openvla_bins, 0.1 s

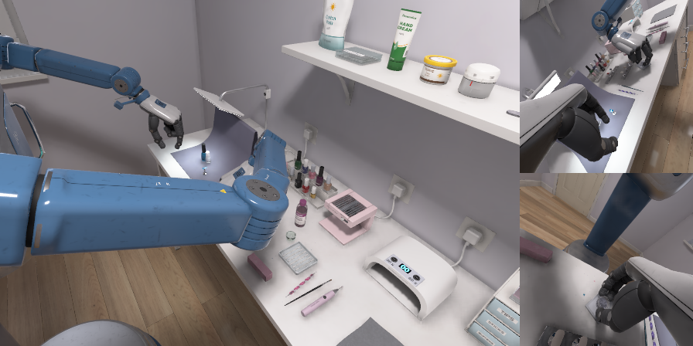R -78 147 1072, -3 80 59, -91 23 -35, 24, tips 21 43 176, 34 88 178, 9 89 178, -14 58 81, -31 59 73. L -359 -114 1211, -3 81 59, -100 -3 -1, 19, tips 21 -38 176, 22 -95 178, 9 -62 105, -14 -57 93, -30 -56 84. Camera 779, 3 -81 -59

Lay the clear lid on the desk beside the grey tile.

128 126 126 128 128 128 18 128 128 128 128 128 128 128 128 128 128 129 128 128 128 128 128 128 128 128 128 128 36 128 128 128 128 128 128 128 128 128 128 128 128 128 128 128
